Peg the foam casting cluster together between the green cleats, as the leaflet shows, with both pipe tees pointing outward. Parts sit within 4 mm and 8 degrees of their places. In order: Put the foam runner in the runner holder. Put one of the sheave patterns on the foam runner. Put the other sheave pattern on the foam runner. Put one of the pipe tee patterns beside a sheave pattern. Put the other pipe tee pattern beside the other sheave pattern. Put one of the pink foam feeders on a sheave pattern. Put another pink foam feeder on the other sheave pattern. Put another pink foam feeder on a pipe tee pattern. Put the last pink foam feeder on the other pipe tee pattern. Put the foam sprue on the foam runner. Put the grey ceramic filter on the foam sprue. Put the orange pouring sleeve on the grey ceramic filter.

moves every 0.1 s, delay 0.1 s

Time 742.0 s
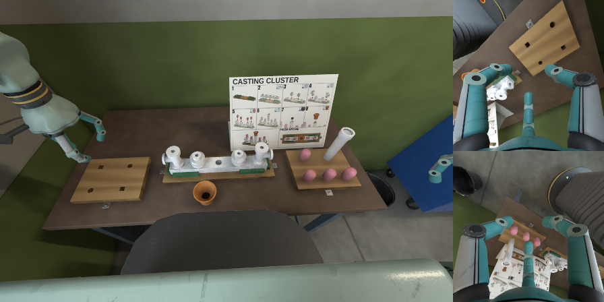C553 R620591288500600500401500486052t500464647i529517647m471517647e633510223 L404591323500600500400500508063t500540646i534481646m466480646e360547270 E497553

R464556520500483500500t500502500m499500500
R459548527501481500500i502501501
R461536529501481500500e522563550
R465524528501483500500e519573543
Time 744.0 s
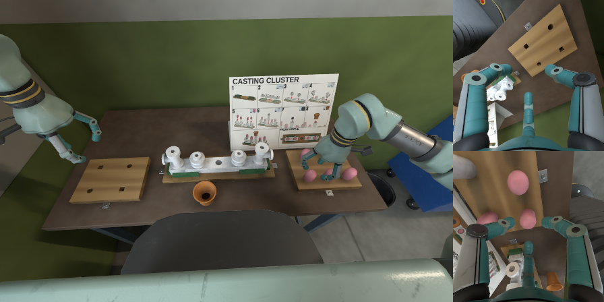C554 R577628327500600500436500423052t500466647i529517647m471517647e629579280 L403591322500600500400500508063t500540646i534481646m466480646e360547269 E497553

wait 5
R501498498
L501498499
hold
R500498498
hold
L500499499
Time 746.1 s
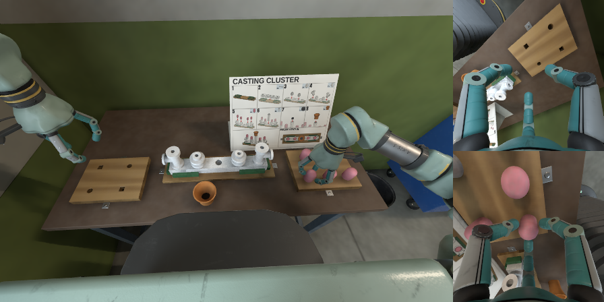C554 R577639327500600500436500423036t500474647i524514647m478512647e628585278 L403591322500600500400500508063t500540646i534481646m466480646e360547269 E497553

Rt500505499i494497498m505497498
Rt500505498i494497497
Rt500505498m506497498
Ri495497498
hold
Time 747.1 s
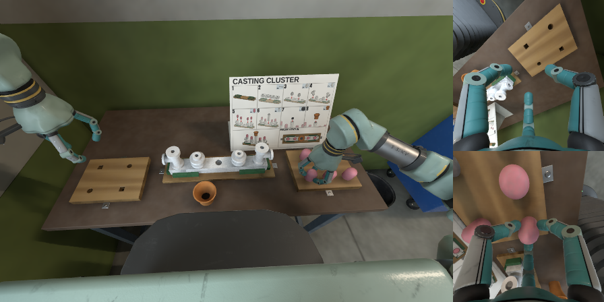C554 R577637327500600500436500423031t500477646i521512646m480512646e628584279 L403591322500600500400500508063t500540646i534481646m466480646e360547269 E497553

R466470495500503500500e486491529
R450470493500507500500e477488541
R437474492500510500500e467487551
R430477491500511500500e459489555
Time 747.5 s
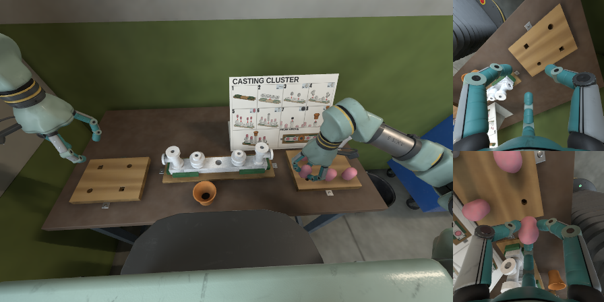C554 R563628326500600500432500427031t500477646i521512646m480512646e623581289 L403591323500600500400500508063t500540646i534481646m466480646e360547269 E497553

R427480491500511500500e452487557
R426481491500511500500e445487557
R426481493500511500500e440484555
R425482495500511500500e434487551
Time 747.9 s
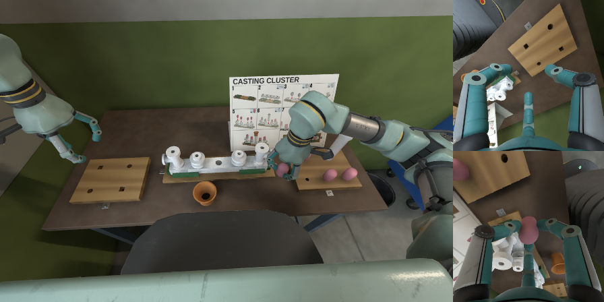C554 R541622324500600501423500436031t500477646i521512646m480511646e607577307 L403591322500600500400500508063t500540646i534481646m466480646e360547269 E497553

R425482499499511500500e431485546
R426482504500511500500e428486540
R426482509500511501500e429483534
R427482513500511501500e428482528
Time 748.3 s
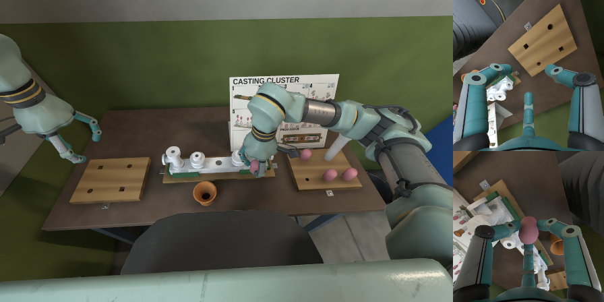C554 R517617325500600500416500445030t500477646i521512646m480511646e586572321 L403591322500600500400500508063t500540646i534481646m466480646e360547268 E497553

R428482518500511501500e429480523
R430482523500510500500e430483517
R431484527501511500500e429485512
R432486528501511501500
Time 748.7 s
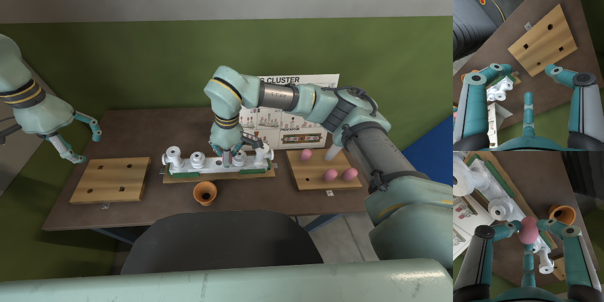C554 R495612332501600500411500455030t500477646i521512646m480511646e564566327 L403591322500600500400500508063t500540646i534481646m466480646e360547268 E497553

R436491528501511501500
R444497525501509501500e442485500
R460503518 Le501498502
R477506511
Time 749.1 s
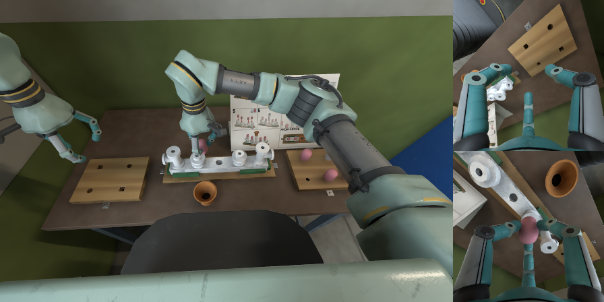C554 R477610340501600500406501465030t500478646i521512646m480511646e545561328 L404591322500600500400500508063t500540646i534481646m466480646e361547268 E497553

R490506505
R496505502
R499504500
hold
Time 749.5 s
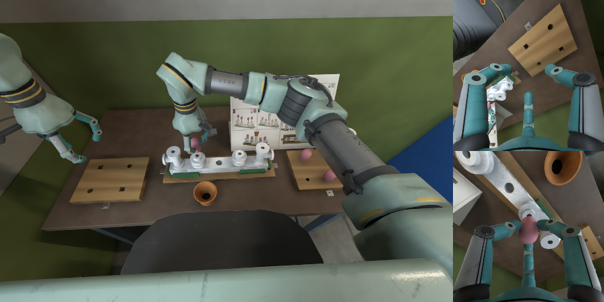C554 R473613342500600500406500466030t500478646i521512646m480511646e542562328 L404591322500600500400500508063t500540646i534481646m466480646e361546269 E497553

hold
hold
hold
hold
hold
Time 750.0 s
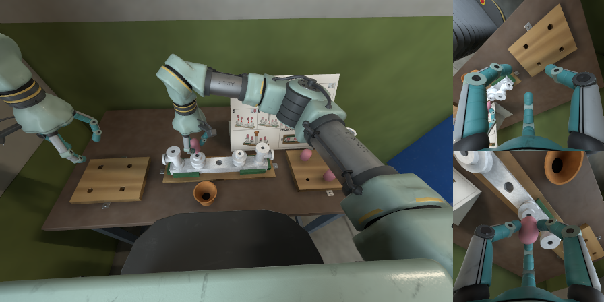C554 R473613342500600500406500466030t500478646i521512646m480511646e542562328 L404591322500600500400500508063t500540646i534481646m466480646e361546268 E497553

hold
hold
R502498499
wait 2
R501500499
R501502498
R501505498
R500506498
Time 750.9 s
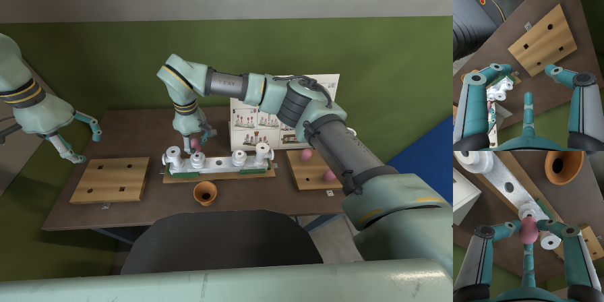C554 R474614342500600500406500466030t500478646i521512646m480511646e542563328 L404591322500600500400500508063t500540646i534481646m466480646e361546268 E497553

R500507499
R500507499
R501507499
R501507499
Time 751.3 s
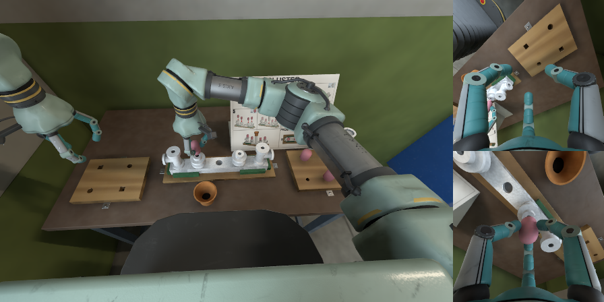C554 R473616342500600500406500465030t500478646i521512646m480511646e542565328 L404591322500600500400500508063t500540646i534481646m466480646e361546268 E497553

R502507499
R502507499
R502507499i496498499
R501506499
